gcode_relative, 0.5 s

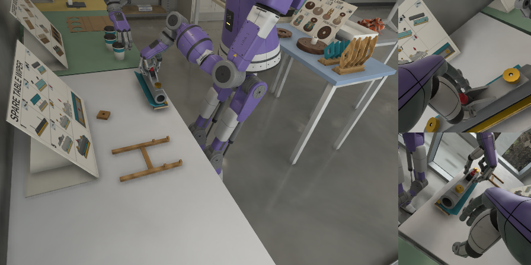R 378 -305 913, -1 0 -100, -10 99 0, 41, tips 16 19 124, 24 75 125, 6 74 125, -10 40 66. L 328 -85 891, -2 0 -100, -100 3 2, 26, tips 16 -23 124, 25 -64 126, 5 -64 126, -10 -43 56. Base. Camera 615 851 1428, -39 -64 -66, -90 43 11

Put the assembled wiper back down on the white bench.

T1 G91 G1 X0.0 Y0.0 Z0.0 A0.0 B0.0 C0.0 S40.9
T2 G91 G1 X-0.3 Y-1.4 Z-1.0 A0.0 B-0.3 C0.1 S11.0
T2 M100 (thumb) -1.4 -0.1 -0.3
